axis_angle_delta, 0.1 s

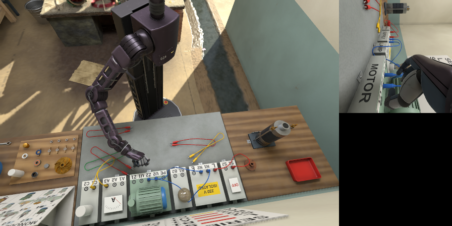R 411 -442 89, 73 -30 -61, 59 74 34, 21, tips 14 16 90, 14 62 92, 6 37 62, -8 34 53, -18 33 49. Base. Camera 598 -461 1026, -31 33 -89, 68 73 3

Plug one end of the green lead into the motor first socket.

position: -4.6 -0.1 0.0; rotation: 0.87 0.29 -0.40 18.3; gripper: 2.1; thumb: 0.0 -0.1 0.0; index: 0.0 0.0 0.0; middle: -0.1 0.0 0.1; ring: 0.0 0.0 0.1; little: 0.1 0.0 0.0
base: 0.0 0.0 0.0
